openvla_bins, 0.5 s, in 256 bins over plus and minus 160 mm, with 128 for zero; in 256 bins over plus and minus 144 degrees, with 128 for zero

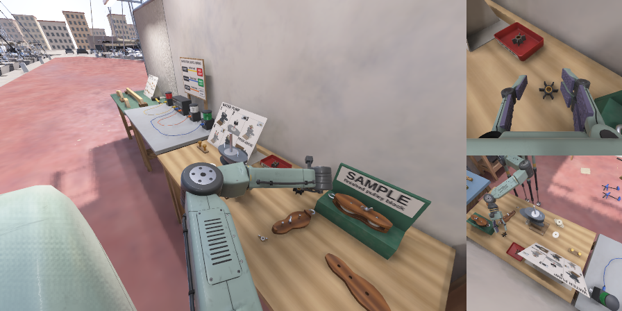R 298 103 768, 14 14 98, 98 9 -15, 62. Base. Head 41 32. Camera 1369, 0 -85 -53

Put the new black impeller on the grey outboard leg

133 145 119 127 131 130 133 128 128 128 128 128
